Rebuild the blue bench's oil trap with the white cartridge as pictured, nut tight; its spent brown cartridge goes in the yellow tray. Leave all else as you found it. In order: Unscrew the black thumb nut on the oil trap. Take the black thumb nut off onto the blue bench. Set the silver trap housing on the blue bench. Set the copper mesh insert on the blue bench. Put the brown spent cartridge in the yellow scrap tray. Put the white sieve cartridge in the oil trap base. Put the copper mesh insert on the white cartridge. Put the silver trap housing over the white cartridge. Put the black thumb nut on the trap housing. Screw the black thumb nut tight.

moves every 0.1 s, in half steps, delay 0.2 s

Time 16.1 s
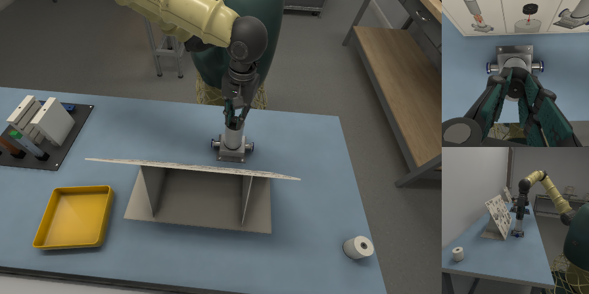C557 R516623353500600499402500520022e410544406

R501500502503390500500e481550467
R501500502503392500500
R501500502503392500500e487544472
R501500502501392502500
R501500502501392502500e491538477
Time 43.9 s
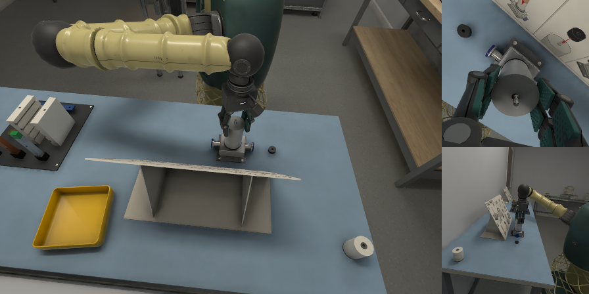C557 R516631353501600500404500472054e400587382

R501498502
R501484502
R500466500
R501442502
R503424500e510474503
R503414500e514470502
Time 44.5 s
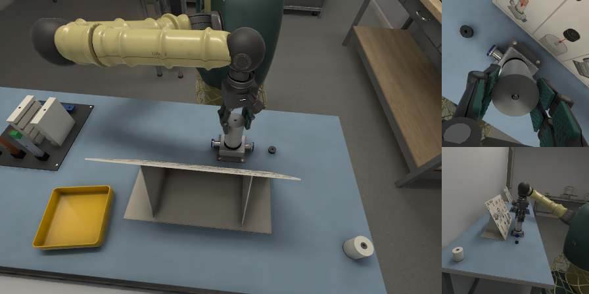C557 R516622353500600499404500472054e401584383

R502416499e513466505
R500420500e513468505
R503430505e514474502
R518450514
R533474526
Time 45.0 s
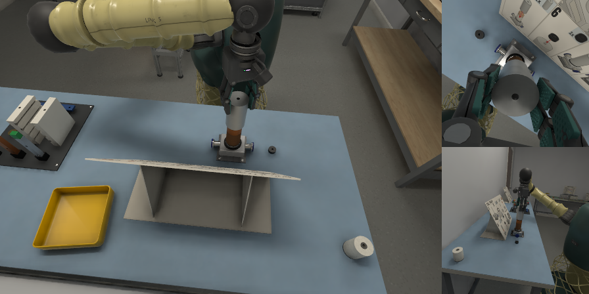C557 R516603354500600499404500472054e404576384

R553504543
R567530556e539482482
R568552557e540492477
R562568552502500499500e536498474
R551580544e530506474
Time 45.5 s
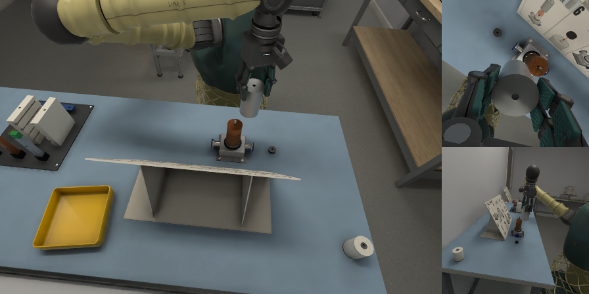C557 R532608367500600499404499472054e414571380

R543590536e527516473
R531598527e521524475
R522598521e517528476
R511582512e509528481
R506562505e504524485
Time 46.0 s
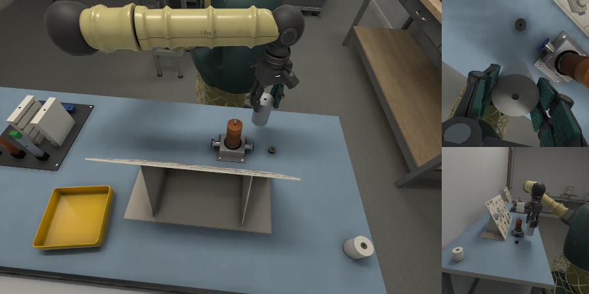C557 R541631374500600500404500472054e421575373

R501540502
R501524502
hold
hold
R500500500
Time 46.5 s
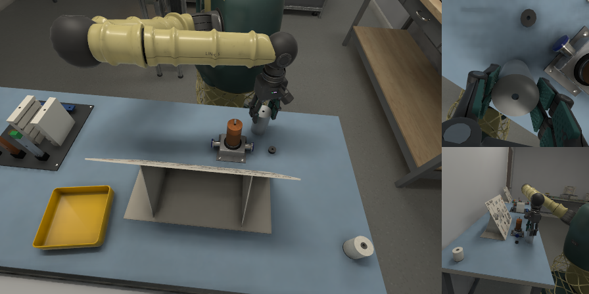C557 R542641375500600500404500472054e422578371

hold
R500500500500500500514
hold
hold
hold
R500494500
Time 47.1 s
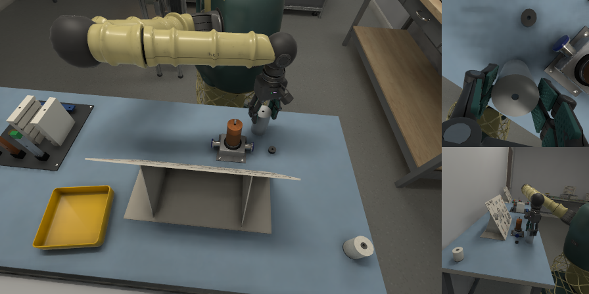C557 R541641375501600500404501472069e421579371

R500470500
R498444497e498482511
R486418488e487480519
R469408473e473482527
R446422455e455498530
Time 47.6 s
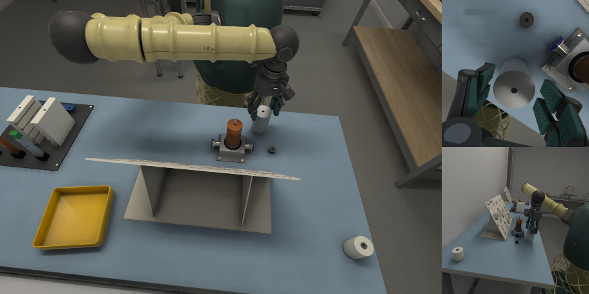C557 R540630373501600500404500472068e420575373

R428442441e446512531
R418470430e440526530
R421498434e446536524
R440530450e456542514
R458554466500500503500
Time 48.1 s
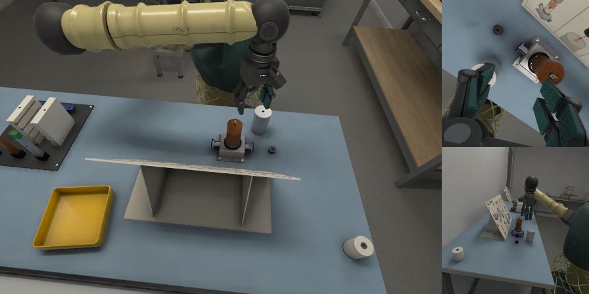C557 R522617358501600500404501472068e405580381

R481564484
R497558495
R503534500
R501512502
hold
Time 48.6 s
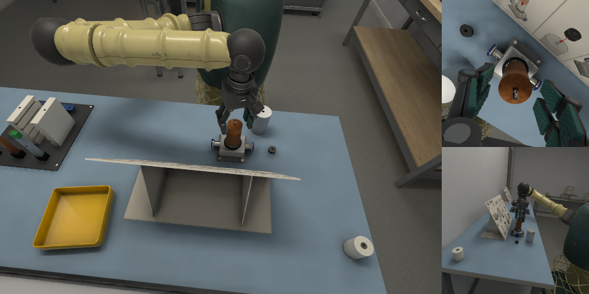C557 R516631353500600500404500472068e401586382

hold
R501498502500500500468
hold
hold
hold
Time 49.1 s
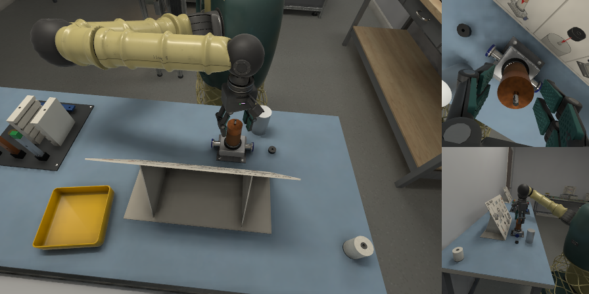C557 R516631353500600500404500472061e400586382

hold
hold
R502496499
R502480499500500500490
R500458500e504490502
R501438502e507484503
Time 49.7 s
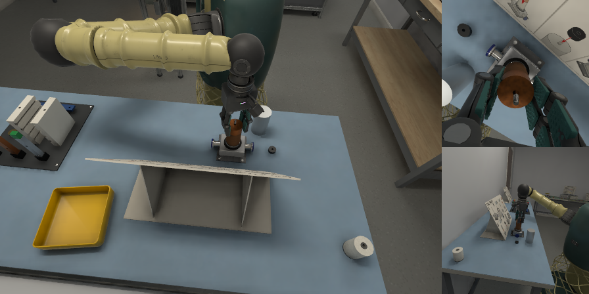C557 R516630353500600500404500472043e401585382

R497434502e505478507
R477450506e487488517
R453476514e464508528
R425500519e440530543
R410522525e427548552
